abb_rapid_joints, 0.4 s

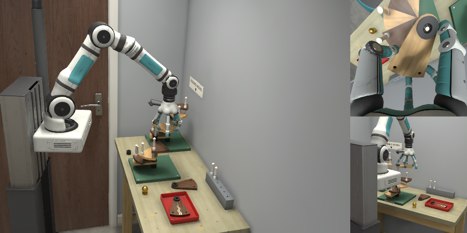R joints -19 25 105 0 50 5, 557 173 273, 1 1 -100, 97 24 1, 76, tips 0 -44 146, 90 -29 145, 30 39 146, -25 36 146, -89 -29 145. Torso joints 799. Base. Camera 409 -1472 1017, 10 92 -38, 99 -8 7
MoveAbsJ [-19.0,24.8,104.6,0.3,49.9,4.8], vmax, fine, tool0;
g_MoveTo 75.7;
Set_thumb [0.0,-44.3,145.8];
Set_index [90.2,-29.4,145.0];
Set_middle [29.9,38.9,146.5];
Set_ring [-25.5,36.1,146.2];
Set_little [-89.1,-29.1,145.0];
Set_torso [798.6];
Set_base [0.0,0.0,0.0];

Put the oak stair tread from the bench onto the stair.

MoveAbsJ [-18.9,28.5,105.5,0.4,45.3,4.7], vmax, fine, tool0;
g_MoveTo 61.0;
Set_thumb [0.0,-26.3,140.8];
Set_index [90.2,-29.6,145.1];
Set_middle [15.9,22.9,141.5];
Set_ring [-11.5,25.1,141.2];
Set_little [-89.6,-29.1,145.2];
Set_base [0.0,0.1,0.0];
